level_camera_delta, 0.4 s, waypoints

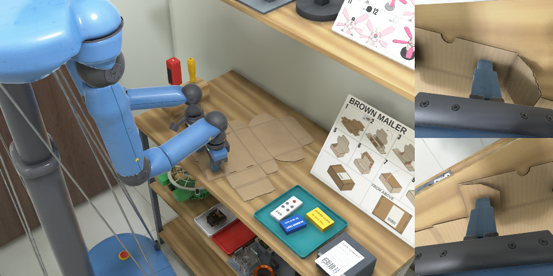R -35 1255 1291, -5 99 11, -39 -12 91, 0. L -91 1267 1410, 6 99 -12, -42 13 90, 0. Base. Camera 1282, -3 65 76, 100 5 0

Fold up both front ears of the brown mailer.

R500512503501500501500 L493453527505504503500 B500500500
